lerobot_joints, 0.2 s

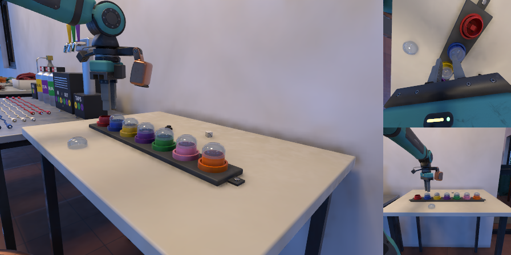R joints 20 -18 121 0 76 45, 446 -142 89, 0 0 -100, 91 42 0, 24. Camera 0 -680 191, 84 50 -23, 52 -86 4
{"j1.pos": 20.2, "j2.pos": -17.5, "j3.pos": 121.3, "j4.pos": 0.0, "j5.pos": 75.9, "j6.pos": 44.7, "grip.pos": 22}

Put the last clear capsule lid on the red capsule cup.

{"j1.pos": 25.0, "j2.pos": -22.9, "j3.pos": 125.0, "j4.pos": 0.0, "j5.pos": 77.7, "j6.pos": 39.8, "grip.pos": 57}
